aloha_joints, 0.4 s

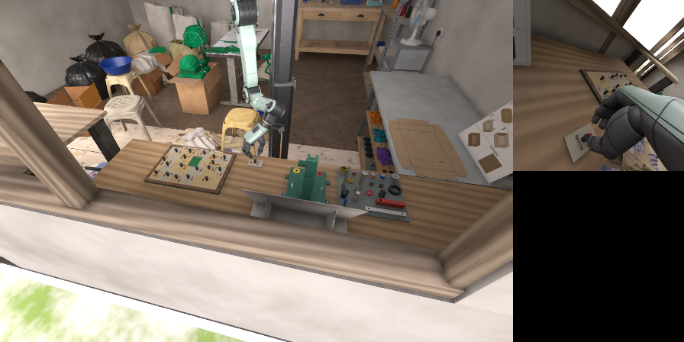R joints -107 3 106 -39 -106 80, 77 429 75, 1 0 -100, 96 27 1, 25, tips 20 34 149, 31 78 150, 8 78 150, -14 49 79. Torso joints 738. Base. Camera 117 1382 886, -4 -71 -70, -100 7 -2
[-1.874, 0.054, 1.849, -0.684, -1.852, 1.389, 0.22, 0.020, 0.034, 0.149, 0.031, 0.078, 0.150, 0.008, 0.078, 0.150, -0.014, 0.049, 0.079, 0.738, 0.000, 0.000, 0.000]

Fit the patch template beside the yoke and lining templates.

[-1.872, 0.051, 1.841, -0.675, -1.841, 1.395, 0.19, 0.020, 0.036, 0.149, 0.031, 0.076, 0.150, 0.008, 0.077, 0.150, -0.014, 0.049, 0.078, 0.738, 0.000, 0.000, 0.000]
